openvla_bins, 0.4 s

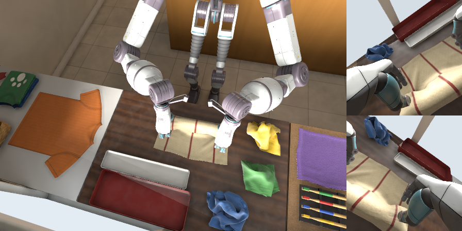R -20 50 1064, 15 13 98, -22 97 -10, 31, tips 21 33 153, 30 84 155, 6 84 154. L 224 102 1021, 15 14 98, 21 -97 11, 30, tips 22 -33 153, 30 -84 155, 6 -83 155. Base. Camera 1812, -7 -45 -89

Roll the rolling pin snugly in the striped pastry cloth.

127 120 109 109 124 132 66 128 128 128 128 128 128 128 128 128 126 121 109 108 125 131 65 128 128 128 128 128 128 128 128 128 128 128 128
